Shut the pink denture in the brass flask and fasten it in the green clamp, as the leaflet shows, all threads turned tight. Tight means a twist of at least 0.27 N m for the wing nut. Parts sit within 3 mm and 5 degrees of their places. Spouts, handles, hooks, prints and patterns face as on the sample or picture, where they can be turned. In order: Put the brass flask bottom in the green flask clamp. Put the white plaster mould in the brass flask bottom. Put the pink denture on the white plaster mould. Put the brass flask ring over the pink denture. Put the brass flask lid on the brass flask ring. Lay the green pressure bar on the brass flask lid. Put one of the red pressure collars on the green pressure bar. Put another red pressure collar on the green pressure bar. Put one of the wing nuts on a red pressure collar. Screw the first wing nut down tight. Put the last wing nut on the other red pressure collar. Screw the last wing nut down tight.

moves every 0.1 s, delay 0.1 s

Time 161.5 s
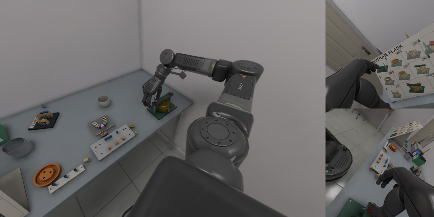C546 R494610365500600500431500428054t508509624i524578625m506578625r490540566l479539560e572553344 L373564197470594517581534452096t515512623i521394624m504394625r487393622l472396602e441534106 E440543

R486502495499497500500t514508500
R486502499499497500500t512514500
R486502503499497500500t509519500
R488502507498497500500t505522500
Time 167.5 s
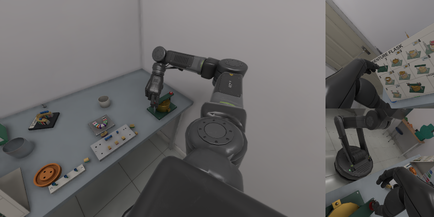C546 R498610368499600501478501403044t507519623i524578625m506578625r490540566l479539560e563555350 L373564197470594518581534452096t515512623i521394624m504394625r487393622l472396602e442534106 E440543

R501489504t516501501
R496485511t501499500
R493488515t493497500
R492492515t492497500
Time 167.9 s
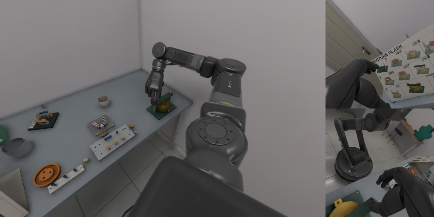C546 R498606370500600500477500403044t522519624i524578625m506578625r490540566l479539560e561555350 L373564197470594517581534452096t515512623i521394624m504394625r487393622l472396602e441534106 E440543

R494495511t495498500
hold
R499499501
hold
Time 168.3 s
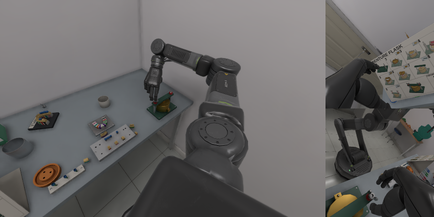C546 R497604374500600499477499403047t516516624i524578625m506578625r490540566l479539560e557556352 L373564197470594517581534452096t515512623i521394624m504394625r487393622l472396602e442534106 E440543

hold
R496500494
R492501488
R488501481
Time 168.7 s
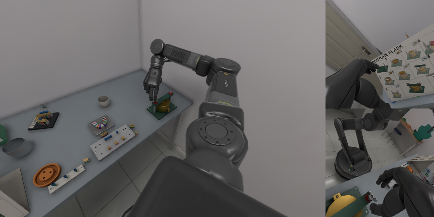C546 R496605372500600500477500403047t516516624i524578625m506578625r490540566l479539560e557556352 L373564197470594517581534452096t515512623i521394624m504394625r487393622l472396602e442534106 E440543

R486502478
R489506482
R493511489
R497513496
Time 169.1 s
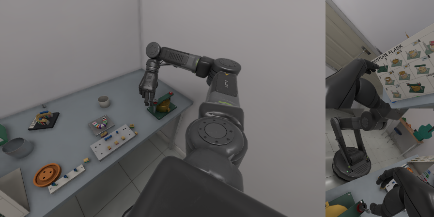C546 R492606365500600500477500403047t516516624i524578625m506578625r490540566l479539560e558556352 L373564197470594517581534452096t515512623i521394624m504394625r487393622l472396602e442534106 E440543

R498512499500499500500
R498507503
R498503505
R499500510
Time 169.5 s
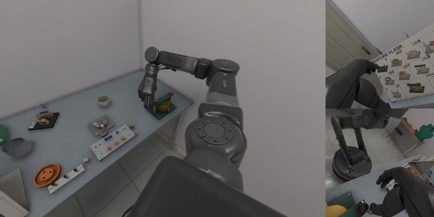C546 R491611365500600500478500402046t516517624i524578625m506578625r490540566l479539560e557557352 L373564197470594517581534452096t515512623i521394624m504394625r487393622l472396602e441534106 E440543

R502500513t499498500
R506500514t499496500
R509500511t499495500
R513500507t500494500
